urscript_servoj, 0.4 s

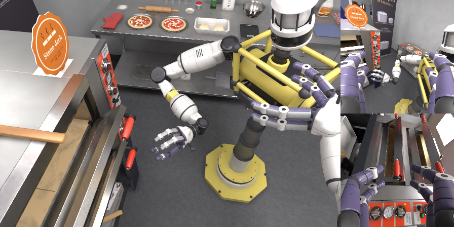R joints 59 34 -99 123 -44 -93 88, 736 -142 940, 99 2 14, -14 15 98, 90, tips 30 -58 235, 29 58 235, -29 58 235, -29 -58 235. L joints 76 43 -8 114 -55 80 -80, 448 219 1528, 7 -98 -20, -98 -10 15, 202, tips 30 117 235, 29 -117 234, -29 -117 234, -29 117 234. Torso joints 588. Camera 1087 475 2109, -37 -52 -77, -81 58 0
servoj([1.0330, 0.5985, -1.7317, 2.1415, -0.7684, -1.6232, 1.5408]) # right
rq_move(141) # right
set_thumb([0.030, -0.058, 0.235]) # right
set_index([0.029, 0.058, 0.235]) # right
set_middle([-0.029, 0.058, 0.235]) # right
set_ring([-0.029, -0.058, 0.235]) # right
servoj([1.3265, 0.7518, -0.1334, 1.9943, -0.9615, 1.3948, -1.3984]) # left
rq_move(0) # left
set_thumb([0.030, 0.117, 0.235]) # left
set_index([0.029, -0.117, 0.234]) # left
set_middle([-0.029, -0.117, 0.234]) # left
set_ring([-0.029, 0.117, 0.234]) # left
set_torso([0.588])

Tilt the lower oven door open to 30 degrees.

servoj([1.0273, 0.5907, -1.7334, 2.1376, -0.7812, -1.6344, 1.5394]) # right
set_thumb([0.030, -0.057, 0.234]) # right
set_ring([-0.029, -0.058, 0.234]) # right
servoj([1.3257, 0.7520, -0.1332, 1.9950, -0.9617, 1.3946, -1.3987]) # left
